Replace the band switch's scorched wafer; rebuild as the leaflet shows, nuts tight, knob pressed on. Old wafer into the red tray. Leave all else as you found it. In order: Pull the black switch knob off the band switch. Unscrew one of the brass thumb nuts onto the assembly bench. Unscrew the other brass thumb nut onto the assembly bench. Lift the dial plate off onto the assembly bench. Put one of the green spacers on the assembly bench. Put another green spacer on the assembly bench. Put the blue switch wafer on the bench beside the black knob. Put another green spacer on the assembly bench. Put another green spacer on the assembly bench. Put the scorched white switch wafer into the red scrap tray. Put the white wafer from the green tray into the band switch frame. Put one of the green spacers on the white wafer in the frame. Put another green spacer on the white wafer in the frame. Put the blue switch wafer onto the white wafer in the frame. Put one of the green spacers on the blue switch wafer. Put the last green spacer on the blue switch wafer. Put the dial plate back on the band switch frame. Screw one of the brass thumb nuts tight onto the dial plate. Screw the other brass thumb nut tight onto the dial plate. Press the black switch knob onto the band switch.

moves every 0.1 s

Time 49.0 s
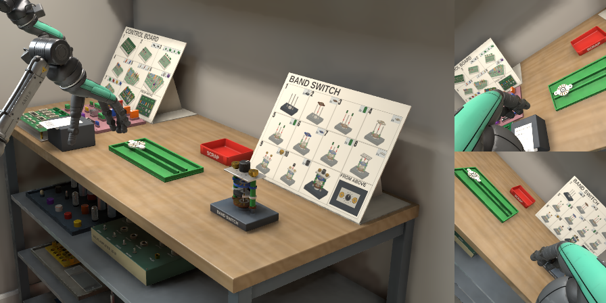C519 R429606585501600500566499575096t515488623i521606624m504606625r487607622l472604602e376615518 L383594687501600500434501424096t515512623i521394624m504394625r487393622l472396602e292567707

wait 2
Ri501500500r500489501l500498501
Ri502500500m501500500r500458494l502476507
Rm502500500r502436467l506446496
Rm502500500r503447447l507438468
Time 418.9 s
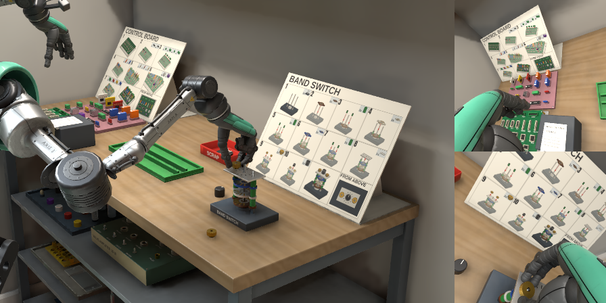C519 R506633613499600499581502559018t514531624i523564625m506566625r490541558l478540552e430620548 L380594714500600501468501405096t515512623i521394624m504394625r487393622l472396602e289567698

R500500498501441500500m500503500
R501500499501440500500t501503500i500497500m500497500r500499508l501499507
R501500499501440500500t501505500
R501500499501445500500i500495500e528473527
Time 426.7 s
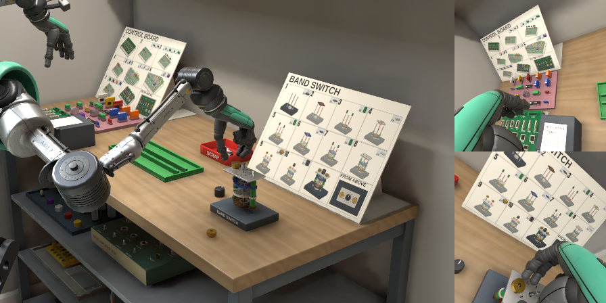C519 R504626609500600500587499549027t514526624i524568625m506568625r490541562l478540556e429619546 L380594714500600501468501405096t515512623i521394624m504394625r487393622l472396602e289567698

R481506456500495500500r500500502l500500502e469514481
R479512451500495500500r500500502
R480516453500495501500r500500502
R483523461499495501500r500500502l501500501
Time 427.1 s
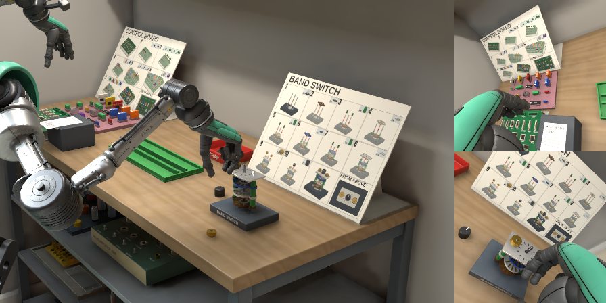C519 R497630592501600501584499555028t514525624i524568625m506568625r490541564l478540558e414626539 L380594714500600501468501405096t515512623i521394624m504394625r487393622l472396602e289567698

R487530471499496501500
R492535482500497500500r500500501
R495536490500497500500l500499501
R498530496
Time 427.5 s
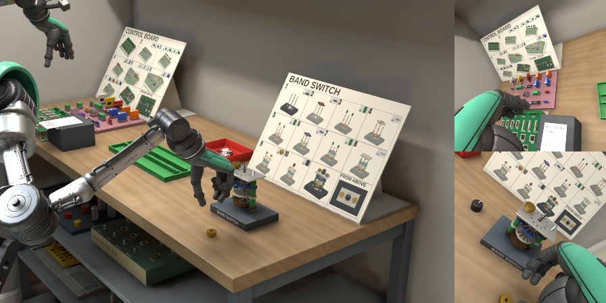C519 R492643582500600500581500559028t514525624i524568625m506568625r490541566l479540559e403633537 L380594714500600501468501405096t515512623i521394624m504394625r487393622l472396602e289567698

R500521499
R500510500
hold
hold
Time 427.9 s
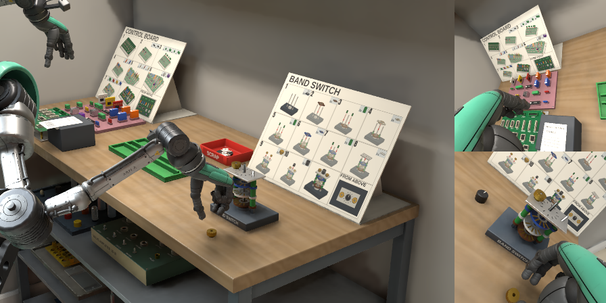C519 R492651581500600500580500560028t514525624i524568625m506568625r490541566l479539560e401635538 L380594714500600501468501405096t515512623i521394624m504394625r487393622l472396602e289567698

R501507500
R502515500
R501522500
R500523500t501502501i500498501m500497500
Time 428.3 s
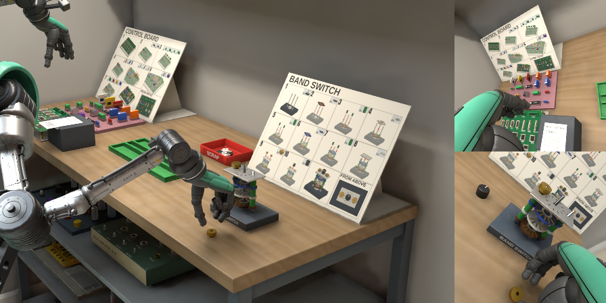C519 R492655581500600500580500560028t514525624i524568625m506568625r490541566l479539560e400636538 L380594714500600501468501405096t515512623i521394624m504394625r487393622l472396602e289567698

R500519500t501504501i500496501m500495500
R500513500t501504500m500495500
Rt500506500i500494500m500494500
R499502500t500504499i500496499m500498499
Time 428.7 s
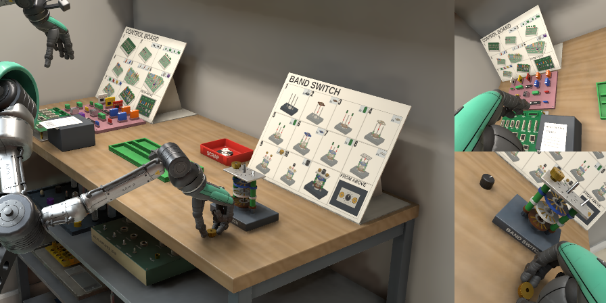C519 R492662581500600500580500560019t515530625i524563626m506563626r490541566l479539560e398638539 L380594714500600501468501405096t515512623i521394624m504394625r487393622l472396602e289567698

Rt501510497i499494498m500496498r500500498l500500498
Rt501515495i499493497m499494497r500500497l501500497
Rt501513496i499494498
Rt501511497r500500497l501501497
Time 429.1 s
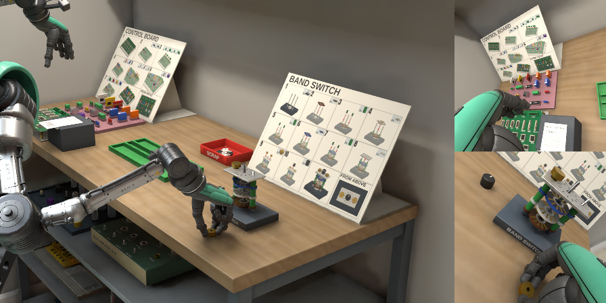C519 R492662581500600500580500560013t515533624i524561625m506562625r491541563l479539557e398638539 L380594714500600501468501405096t515512623i521394624m504394625r487393622l472396602e289567698

Rt501510497r499500497
Rl500500498
R500498500r500500497l500500498
R500490500
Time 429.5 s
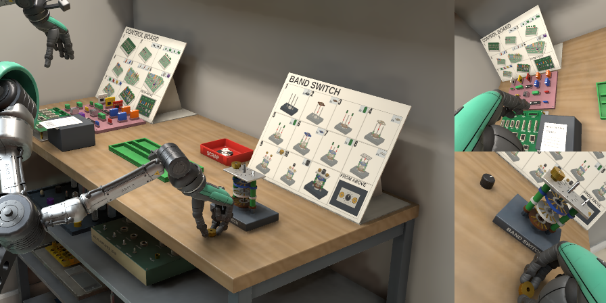C519 R492662581500600500580500560013t515533624i524561625m506562625r490540560l479539555e398638539 L380594714500600501468501405096t515512623i521394624m504394625r487393622l472396602e289567698

R500481500r500501497l500501498
R500472500500499500500
R500465500500497500500
R500456500500495500500t500510497r500501498l500501498e517482494
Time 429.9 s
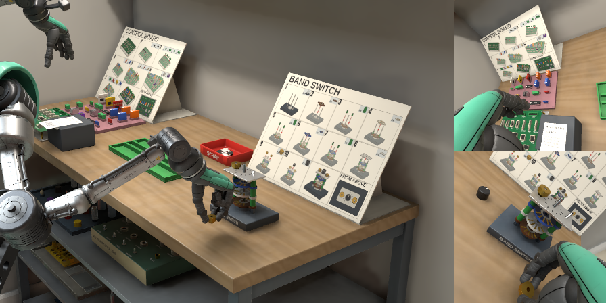C519 R492651581500600500579500561013t515533624i524561625m506562625r490541557l478540553e402635538 L380594714500600501468501405096t515512623i521394624m504394625r487393622l472396602e289567698

R501450500500494501500
R505448504500493501500
R511451509500491500500r499501499
R522464517500484500500t501512496i499493498m500494497
